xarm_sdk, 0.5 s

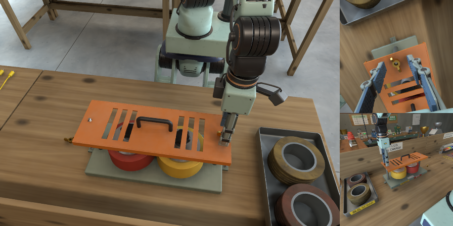R 522 124 208, 1 0 -100, 100 -6 1, 52. Base. Camera 909 30 729, -63 -9 -77, -15 99 1
arm.set_servo_cartesian([522.4, 124.2, 208.0, 179.5, -0.2, 86.3])
arm.set_gripper_position(320)
base.move(0.0, 0.0, 0.0)

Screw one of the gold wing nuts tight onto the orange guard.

arm.set_servo_cartesian([522.9, 124.6, 208.9, 179.5, 0.1, 154.6])
base.move(0.0, 0.1, 0.0)
